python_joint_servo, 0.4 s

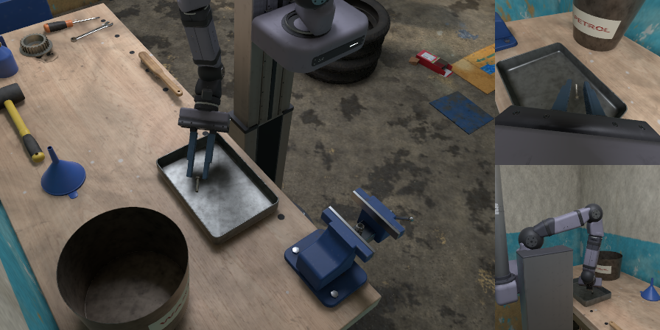R joints 107 63 127 123 58 -10, 142 -401 48, 58 -55 -60, -70 -72 -1, 30. Torso joints 976. Camera 797 -747 956, -51 40 -76, 59 81 3
arm.servo_j([1.862, 1.091, 2.224, 2.147, 1.012, -0.175])
arm.gripper.move(0.030)
torso.move(0.976)

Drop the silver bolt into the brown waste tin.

arm.servo_j([1.844, 1.175, 2.150, 2.165, 1.012, -0.189])
